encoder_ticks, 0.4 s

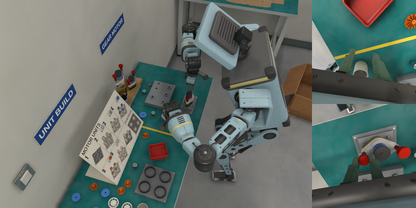R joints 109 24 -84 127 86 -96 115, 338 -55 123, 0 0 -100, 21 98 0, 23. L joints 109 58 -86 120 85 -90 -69, 433 259 102, 0 0 -100, 75 -66 0, 40. Torso joints 407. Base. Camera 364 1060 1395, 11 -60 -79, -99 -13 -4
3287,2320,1090,3497,3029,951,3360,23,3291,2705,1065,3416,3020,1027,1262,40,407,0,0,2048

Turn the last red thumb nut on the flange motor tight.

3278,2319,1099,3499,3024,943,3860,19,3291,2705,1065,3416,3019,1027,1262,40,407,0,0,2048
